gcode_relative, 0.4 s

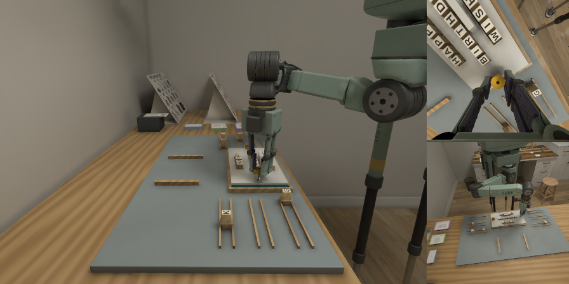R 577 -16 78, 0 0 -100, -66 75 0, 25. Base. Camera 811 582 340, -18 -94 -30, -98 19 -2

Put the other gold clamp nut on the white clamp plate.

G91 G1 X-0.8 Y0.5 Z-8.3 A0.0 B0.0 C0.0 S22.1
